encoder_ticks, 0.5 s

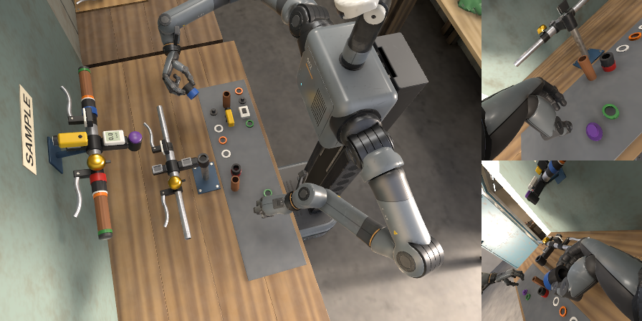R joints 24 76 -34 88 149 -69 -9, 480 -260 1102, -52 78 -36, 85 50 -15, 29, tips 16 21 123, 25 68 125, 6 67 124, -14 43 56. L joints -20 82 -54 138 -29 -44 91, 289 206 940, 3 -3 -100, -98 18 -4, 33, tips 17 -23 123, 26 -71 125, 6 -72 124, -13 -40 67. Torso joints 819. Base. Camera 521 539 2210, -13 -39 -91, -97 25 3
2319,2912,1660,3052,3742,1267,1943,29,16,21,123,25,68,125,6,67,124,-14,43,56,1816,2976,1430,3623,1713,1542,3083,33,17,-23,123,26,-71,125,6,-72,124,-13,-40,67,819,0,0,2048

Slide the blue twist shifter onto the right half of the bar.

2267,2762,1788,2867,3652,1297,2193,14,19,46,116,24,55,121,6,55,120,-13,42,56,1793,2889,1361,3607,1652,1457,3054,33,17,-22,123,25,-72,125,6,-72,124,-13,-40,67,820,0,0,2048
